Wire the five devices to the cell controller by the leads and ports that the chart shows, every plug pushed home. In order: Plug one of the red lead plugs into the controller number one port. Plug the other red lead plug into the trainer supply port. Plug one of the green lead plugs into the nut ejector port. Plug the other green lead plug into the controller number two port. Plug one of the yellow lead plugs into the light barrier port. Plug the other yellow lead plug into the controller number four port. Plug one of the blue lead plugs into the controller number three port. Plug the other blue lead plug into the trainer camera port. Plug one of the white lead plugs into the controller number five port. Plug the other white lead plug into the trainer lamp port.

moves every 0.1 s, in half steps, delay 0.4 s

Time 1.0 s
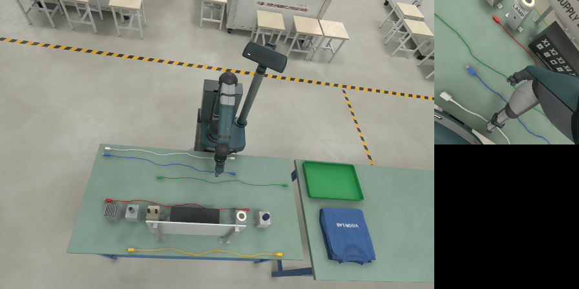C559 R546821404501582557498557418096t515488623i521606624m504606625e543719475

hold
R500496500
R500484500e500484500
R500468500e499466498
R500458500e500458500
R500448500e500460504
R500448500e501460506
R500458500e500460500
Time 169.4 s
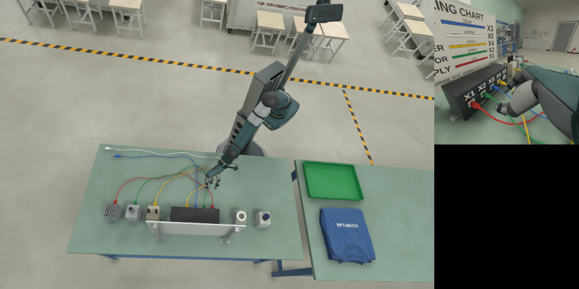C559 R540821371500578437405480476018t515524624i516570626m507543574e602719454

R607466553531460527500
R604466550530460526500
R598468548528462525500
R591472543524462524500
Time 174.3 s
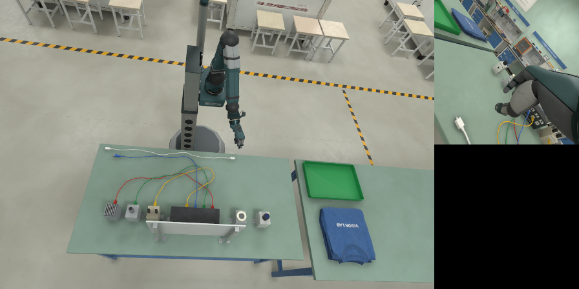C559 R561805429502596472531473409018t515524624i516570626m507543574e534692521

B436504439
B440504443
B446503449
R503500500 B453502457
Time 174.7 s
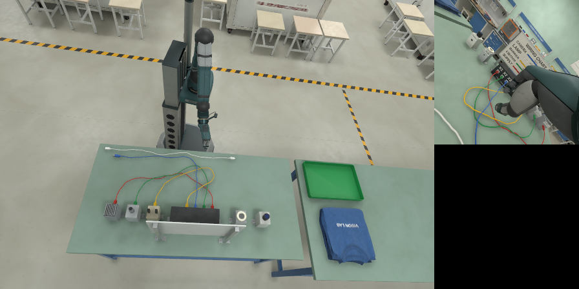C559 R515805426497596472515473405018t515524624i516570626m507543574e509692521

B460502464
B469502471
B480501482
R506502499 B490501492
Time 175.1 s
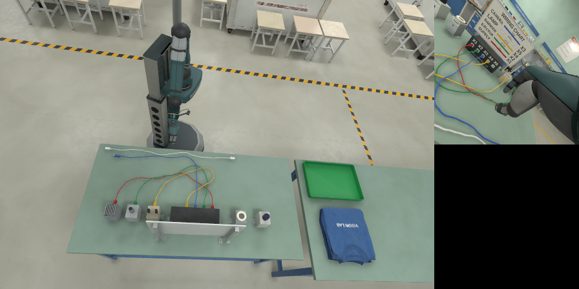C559 R467805432492596473497473404018t515524624i516570626m507543574e474692528

B498501495
B503501490
B506501480
R498500499 B508501468
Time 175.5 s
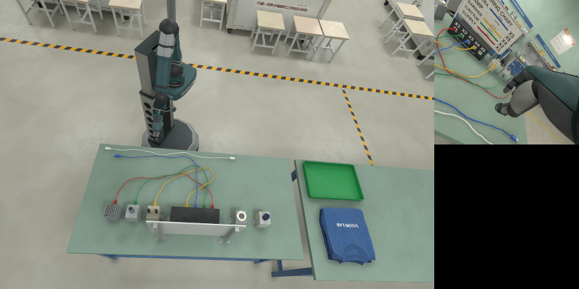C559 R450805436491596474491473404018t515524624i516570626m507543574e464692531

B510500458
B512500450
R500500500 B514500443
B516500437
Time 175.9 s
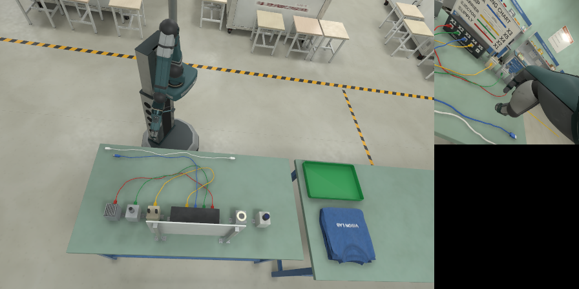C559 R447805436490596474487473405018t515524624i516570626m507543574e463692530

R497500501 B517499430
B519499424
B520499420
B520499418
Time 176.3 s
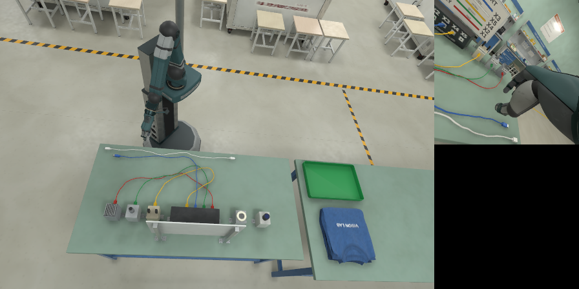C559 R433805435486596476473473408018t515524624i516570626m507543574e464692526

B520499416
B521499416
B521499417
B519499420
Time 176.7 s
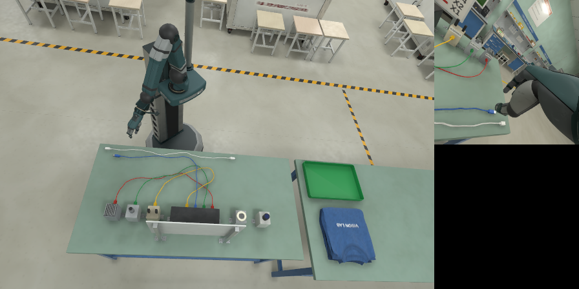C559 R414805438481596480453473416018t515524624i516570626m507543574e464692520

B518499424
B517499431
B516499437
B514499445
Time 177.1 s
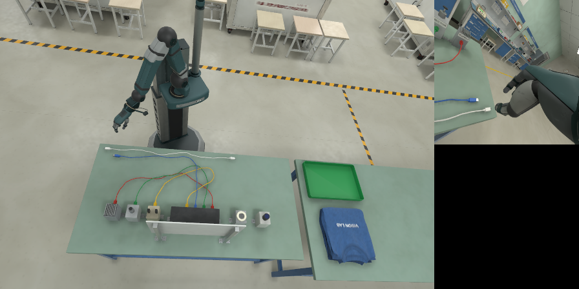C559 R394805446477596485434473430018t515524624i516570626m507543574e462692514

R500498500 B512499453
B509499463
B507500473
B504500484
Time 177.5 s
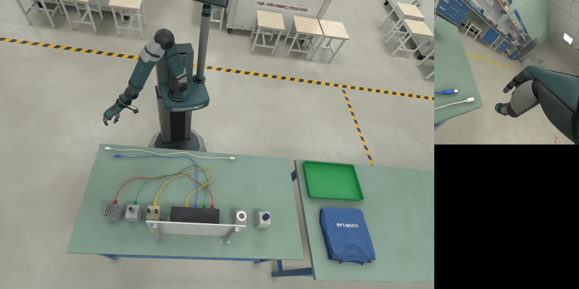C559 R378805457474596491420473446018t515524624i516570626m507543574e459692508

R502500499
hold
R500500500
hold
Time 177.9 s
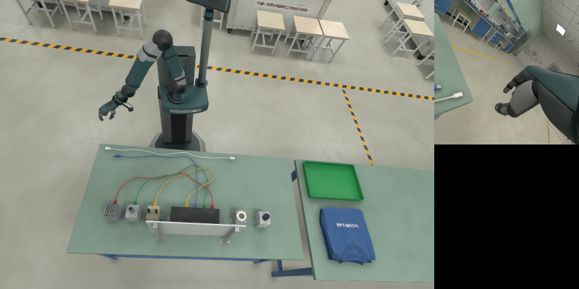C559 R372805463473596493416473453018t515524624i516570626m507543574e457692507

hold
hold
hold
R512514484508488504500
